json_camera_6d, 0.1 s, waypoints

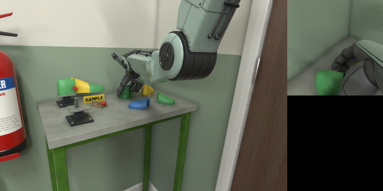R -96 -24 915, -49 67 55, 59 -21 78, 70, tips 19 12 149, 31 101 150, 8 101 150, -13 49 80. Base. Camera 280, 4 -96 -29
{"arm": {"position": [-0.096, -0.024, 0.915], "rotation": [-0.641, -0.711, 0.290, 0.588, -0.211, 0.781], "gripper": 0.070, "thumb": [0.019, 0.012, 0.149], "index": [0.031, 0.101, 0.150], "middle": [0.008, 0.101, 0.150], "ring": [-0.013, 0.049, 0.080]}, "base": [0.000, 0.000, 0.000]}

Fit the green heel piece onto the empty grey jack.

{"arm": {"position": [-0.098, -0.017, 0.919], "rotation": [-0.635, -0.713, 0.296, 0.597, -0.210, 0.774], "gripper": 0.070, "thumb": [0.019, 0.011, 0.149], "index": [0.030, 0.102, 0.150], "middle": [0.009, 0.101, 0.149], "ring": [-0.013, 0.049, 0.079]}, "base": [0.000, 0.000, 0.000]}
